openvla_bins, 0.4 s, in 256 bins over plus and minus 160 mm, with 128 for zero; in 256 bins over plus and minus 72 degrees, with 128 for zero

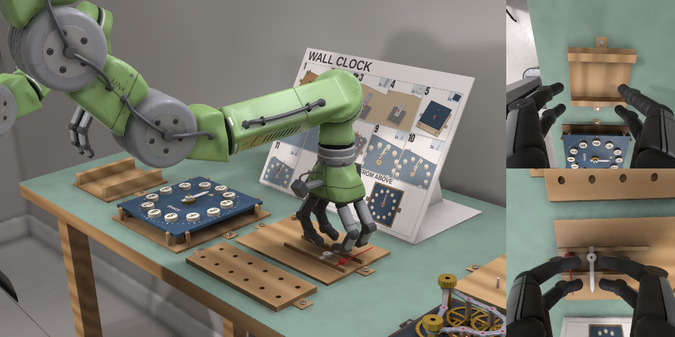R 135 130 1257, 2 95 32, -65 -23 73, 21, tips 19 -19 130, 18 18 130, -18 19 131, -18 -19 131. L -310 -52 1604, 6 93 35, 76 -27 59, 80, tips 18 48 147, 18 -48 147, -18 -48 146, -18 48 146. Base. Camera 588, -6 -93 -35

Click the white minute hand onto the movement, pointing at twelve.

128 131 130 128 128 128 43 128 128 128 128 128 128 128 128 128 128 128 128 128 128 128 128 128 128 162 128 128 128 128 128 128 128 128 128 128 128 128 128 128 128
